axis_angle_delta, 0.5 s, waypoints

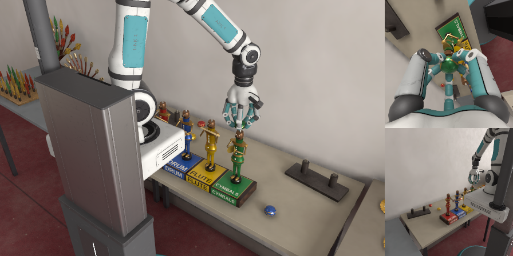R 368 -188 296, 0 -1 -100, -10 100 -1, 34, tips 0 -23 146, 23 -7 145, 15 21 147, -15 21 146, -24 -7 145. Base. Camera -527 -656 905, 68 51 -53, 60 -80 0

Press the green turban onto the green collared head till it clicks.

position: 0.0 -0.3 -1.1; gripper: 1.9; thumb: 0.0 2.6 -1.5; index: -3.1 1.2 -2.1; middle: -2.2 -3.1 -2.6; ring: 2.0 -3.0 -2.3; little: 3.1 1.2 -2.1
